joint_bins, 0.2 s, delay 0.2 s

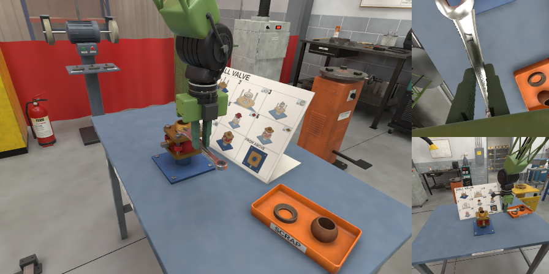R joints 10 29 115 -1 35 -71, 731 -123 156, 0 0 -100, 88 -48 0, 17. Torso joints 588. Base. Camera 291 -389 466, 76 44 -48, 52 -85 5

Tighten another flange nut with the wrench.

128 130 129 128 126 128 0 128 128 128 128
